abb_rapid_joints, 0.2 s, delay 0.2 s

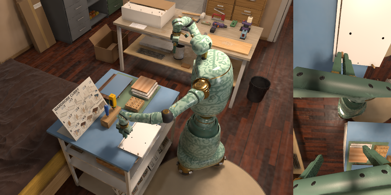R joints 139 52 -82 123 -101 138 -154, 338 -235 407, 0 0 -100, 0 100 0, 110. L joints 85 56 -82 57 116 -97 101, 575 485 83, 0 0 -100, -94 34 0, 6. Torso joints 271. Base. Camera 172 1575 1562, 16 -71 -69, -98 -22 0
T_ROB_R: MoveAbsJ [139.0,52.1,-82.4,122.6,-101.0,137.8,-154.0], vmax, fine, tool0;
T_ROB_R: g_MoveTo 110.0;
T_ROB_L: MoveAbsJ [85.2,55.5,-82.3,57.2,116.0,-97.0,101.0], vmax, fine, tool0;
T_ROB_L: g_MoveTo 6.2;
Set_torso [270.9];
Set_base [0.0,0.0,0.0];

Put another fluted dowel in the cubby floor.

T_ROB_R: MoveAbsJ [139.0,52.2,-82.3,122.7,-100.9,137.8,-153.9], vmax, fine, tool0;
T_ROB_L: MoveAbsJ [82.8,48.9,-79.3,33.7,114.3,-94.0,85.6], vmax, fine, tool0;
T_ROB_L: g_MoveTo 0.2;
Set_base [-0.1,-0.1,0.0];
